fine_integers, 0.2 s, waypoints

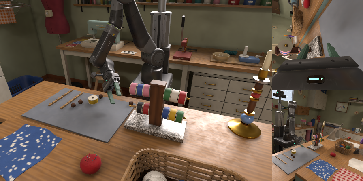R 484 -87 90, 70 54 -47, -11 -56 -82, 63. Base. Camera 1212 255 570, -84 -27 -48, -31 95 0
48382,-8654,9030,-20831,5611,-7858,6332,0,0,0

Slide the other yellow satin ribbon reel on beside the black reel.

46143,-15063,8838,-24747,3561,-9765,6332,-4,10,-5
